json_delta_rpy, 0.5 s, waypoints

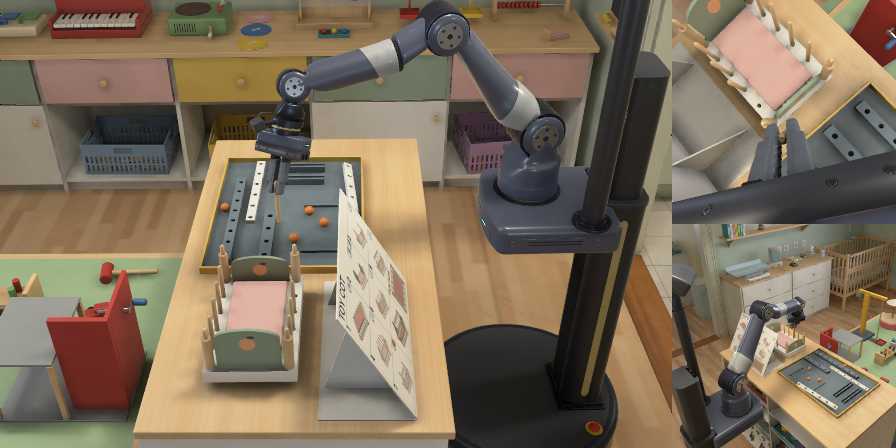R 663 208 271, 20 38 -91, 88 -47 0, 9. Base. Camera 522 1645 1196, 1 -81 -58, -100 1 -2

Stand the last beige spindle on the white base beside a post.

{"arm": {"position": {"x": -30.2, "y": 90.5, "z": -70.5}, "rotation": {"roll": 0.5, "pitch": 0.0, "yaw": 15.9}, "grip": 0.00}, "base": {"forward": 0.0, "left": -0.1, "turn_left": 0.0}}
